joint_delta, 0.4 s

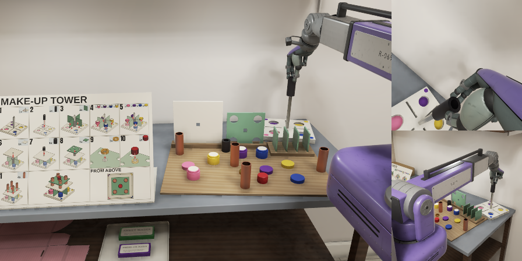R joints 2 93 140 0 -54 -1, 786 -5 225, 2 -1 -100, 100 -1 2, 23, tips 16 29 122, 24 67 123, 7 66 123, -8 29 64, -17 31 56. Torso joints 695. Base. Camera -376 524 538, 91 -13 -39, -14 -99 -1

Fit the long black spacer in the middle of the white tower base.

R500490500500510500485t500513497i499494499m500493498r500500498l500500501
